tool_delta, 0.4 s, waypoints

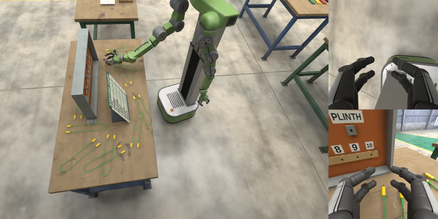R -423 1192 1172, -94 30 15, 16 1 99, 34, tips 18 -25 146, 18 25 146, -18 25 147, -18 -25 146. L 571 1621 1024, 30 96 0, -89 27 -38, 40, tips 18 28 147, 18 -28 147, -18 -28 147, -18 28 147. Base. Camera 2112, 7 87 49, 100 -8 0

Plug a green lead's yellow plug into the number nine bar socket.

R497502501498498499500i500500500m500500500r500500501 L500500500500500500501t500500500i500500500m500500500r500500500
